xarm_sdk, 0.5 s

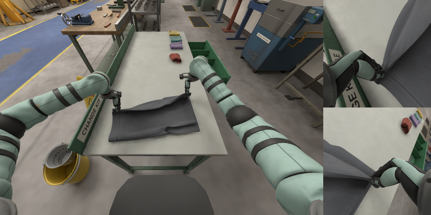R 631 -160 274, -35 0 -94, 94 0 -35, 0, tips 11 34 104, 18 41 105, 4 41 105. L 501 244 264, -43 0 -90, -90 0 43, 0, tips 13 -30 105, 18 -41 105, 3 -42 105. Base. Head 0 45. Camera 139 1 748, 61 0 -79, 0 -100 0
right.set_servo_cartesian([630.5, -160.4, 273.8, -159.7, 0.1, 90.3])
right.set_gripper_position(0)
right.move_thumb(11.3, 34.4, 104.2)
right.move_index(18.3, 41.3, 105.2)
right.move_middle(3.6, 41.3, 104.8)
left.set_servo_cartesian([501.1, 244.2, 264.4, 154.7, -0.1, -89.8])
left.set_gripper_position(0)
left.move_thumb(13.2, -29.8, 105.1)
left.move_index(18.0, -41.5, 105.3)
left.move_middle(2.9, -41.8, 105.2)
base.move(0.0, 0.0, 0.0)
head.move(-0.1, 45.0)

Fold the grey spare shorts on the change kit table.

right.set_servo_cartesian([642.7, -157.8, 253.2, -158.0, 0.1, 90.3])
right.move_thumb(18.6, 71.7, 79.8)
right.move_index(13.8, 14.8, 88.4)
right.move_middle(4.4, 28.5, 96.8)
left.set_servo_cartesian([505.4, 245.5, 254.6, 152.1, -0.2, -89.8])
left.move_thumb(18.9, -70.8, 79.6)
left.move_index(13.6, -13.9, 88.1)
left.move_middle(4.5, -28.0, 97.0)
base.move(0.2, 0.1, 0.0)
